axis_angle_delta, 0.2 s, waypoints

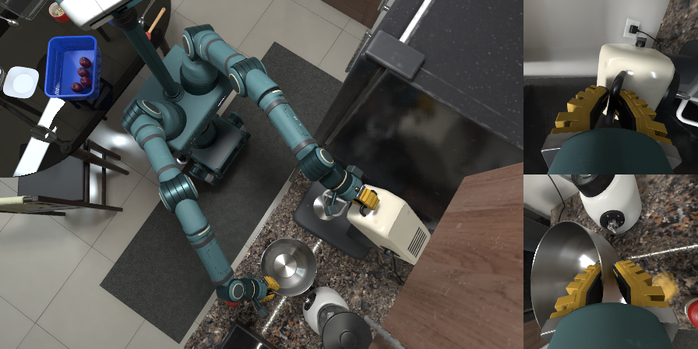R 774 -419 188, 64 28 -71, 2 -94 -35, 7. L 834 -40 477, 92 5 -39, -39 -2 -92, 8. Camera 625 -263 1351, -9 14 -99, 83 55 0

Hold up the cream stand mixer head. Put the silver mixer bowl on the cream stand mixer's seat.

right position: -0.2 0.0 0.2; rotation: 0.78 -0.63 0.00 1.0; gripper: 0.2
left position: -0.2 0.1 0.0; rotation: -0.41 0.90 0.15 0.7; gripper: 0.3
